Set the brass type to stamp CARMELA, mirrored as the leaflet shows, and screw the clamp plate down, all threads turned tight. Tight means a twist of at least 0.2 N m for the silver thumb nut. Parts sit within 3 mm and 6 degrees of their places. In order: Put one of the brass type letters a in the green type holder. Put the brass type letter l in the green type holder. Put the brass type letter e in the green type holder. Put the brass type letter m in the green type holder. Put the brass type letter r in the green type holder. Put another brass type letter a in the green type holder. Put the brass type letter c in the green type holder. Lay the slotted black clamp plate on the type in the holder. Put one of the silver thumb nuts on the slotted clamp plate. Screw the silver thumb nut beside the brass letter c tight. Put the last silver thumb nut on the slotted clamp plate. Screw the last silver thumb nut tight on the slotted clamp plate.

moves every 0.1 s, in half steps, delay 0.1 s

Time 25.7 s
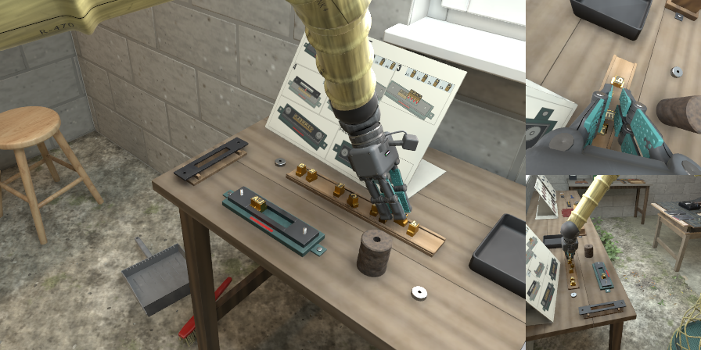C537 R563647429540586470439500421015e501513371

R497468501
R492442502503498499500
R479426502507496497500
R445442506513494495500
R412470507520490492500
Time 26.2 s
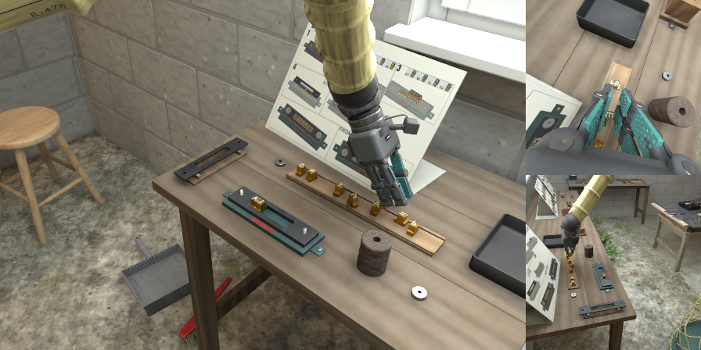C537 R560635429542587474441505419015e499499364

R392486508518492495500e483436483
R385490508512498501500
R385494508503506502500
R385500505495510504500
R383502504488514506500
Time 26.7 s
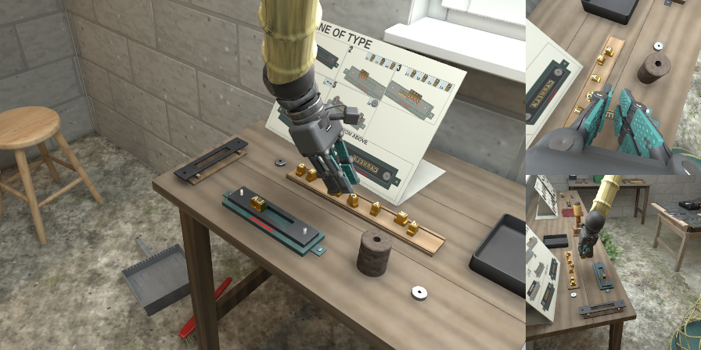C537 R530632430545588484443515419015e494486366

R390506504483518507500
R407526504480520508500
R430546503483516507500
R462546503491508506500
R487532501
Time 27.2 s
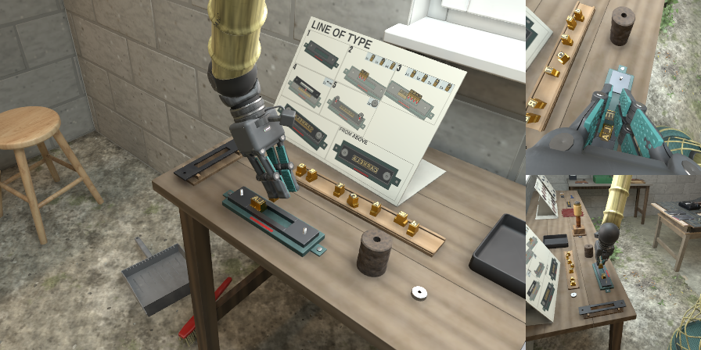C537 R506637430537587467432502427015e490490379

R498516499500502500500
R500508500
R499504502
hold
hold
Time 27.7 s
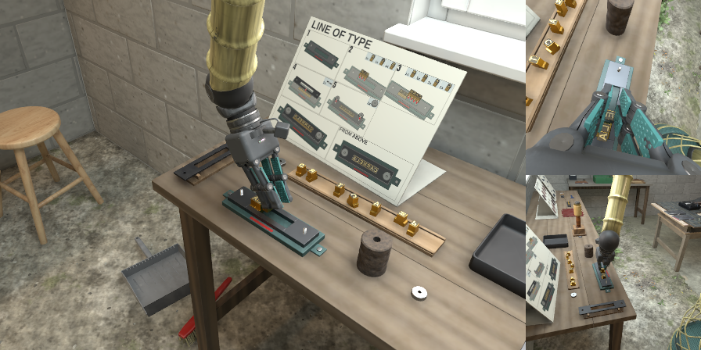C537 R505642430536587465431500428015e490494382

hold
R497500501504500498500
R493504503508500491500
R492506502513498485500
R492506502514498488500
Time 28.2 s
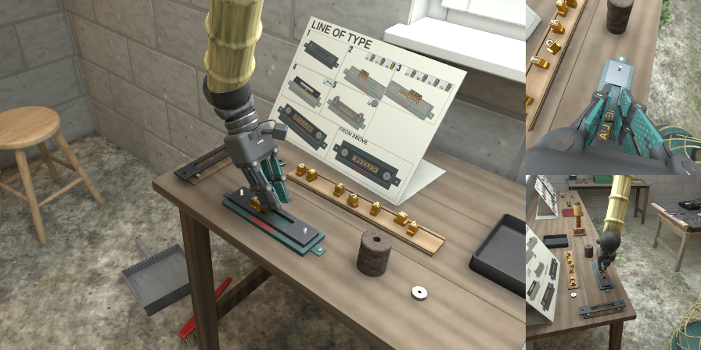C537 R504643430539587468431504428015e490493382

R494506501
R497508501
R497506498499502502500
R497504498495500504500
R499504502493500507500
